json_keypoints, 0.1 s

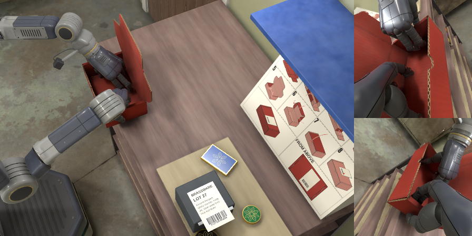R 479 -81 788, 24 -9 -97, 13 99 -6, 11, tips 14 35 123, 23 61 124, 6 62 124, -10 43 54, -22 42 51. L 510 55 774, 19 5 -98, -45 89 -4, 96, tips 15 11 122, 23 -102 125, 6 -106 125, -10 -40 66, -22 -39 59. Base. Camera 320 -788 1878, 24 48 -84, 90 -44 0
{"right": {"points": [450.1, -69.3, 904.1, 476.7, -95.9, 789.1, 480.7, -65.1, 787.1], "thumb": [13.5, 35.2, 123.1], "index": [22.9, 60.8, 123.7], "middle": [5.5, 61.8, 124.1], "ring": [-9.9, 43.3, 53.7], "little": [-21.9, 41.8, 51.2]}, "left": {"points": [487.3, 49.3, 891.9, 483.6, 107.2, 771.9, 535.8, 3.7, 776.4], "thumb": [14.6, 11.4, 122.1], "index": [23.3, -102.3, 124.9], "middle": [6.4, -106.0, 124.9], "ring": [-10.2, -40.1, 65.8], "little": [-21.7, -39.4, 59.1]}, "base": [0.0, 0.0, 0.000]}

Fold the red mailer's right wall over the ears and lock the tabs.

{"right": {"points": [453.3, -71.3, 888.6, 477.9, -92.7, 772.7, 480.6, -72.9, 771.4], "thumb": [14.7, 38.8, 122.1], "index": [22.9, 58.8, 123.7], "middle": [5.5, 60.8, 124.1], "ring": [-10.0, 43.5, 55.6], "little": [-21.4, 41.8, 51.4]}, "left": {"points": [487.1, 47.0, 880.0, 483.2, 103.8, 762.0, 529.9, 9.4, 762.0], "thumb": [18.6, 8.4, 123.1], "index": [25.8, -90.3, 127.8], "middle": [6.4, -106.1, 124.8], "ring": [-10.2, -40.1, 65.6], "little": [-21.1, -39.4, 58.4]}, "base": [0.1, -0.1, 0.000]}
